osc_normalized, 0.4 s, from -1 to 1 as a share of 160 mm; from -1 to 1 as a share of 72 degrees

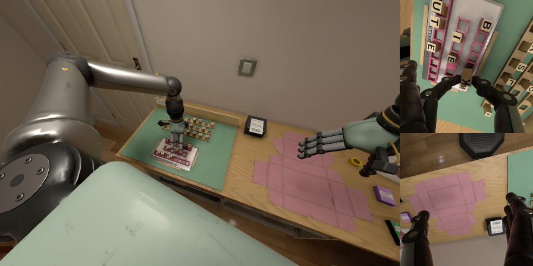R 436 -212 375, 0 0 -100, 0 100 0, 126, tips 0 -75 145, 23 74 147, 0 74 147, -23 74 147. L 440 330 106, -8 -3 -100, 92 38 -8, 13, tips 0 17 145, 23 -86 141, 0 -14 146, -23 -89 140. Base. Head 28 53. Camera 121 35 713, 53 28 -80, 47 -88 0

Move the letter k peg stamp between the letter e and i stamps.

[0.000, 0.000, 0.000, 0.000, 0.000, 0.000, -1.00, 0.000, 0.000, 0.000, 0.000, 0.000, 0.000, 0.000, 0.000, 0.000, 0.000, 0.000, 0.000, -0.070, 0.043, 0.057, 0.003, -0.006, 0.579, 1.00, 0.000, 0.000, 0.000, 0.000, -0.019, -0.011, 0.000, 0.000, 0.000, 0.000, 0.013, 0.009, 0.000, 0.000, 0.000, 0.000, 0.000]
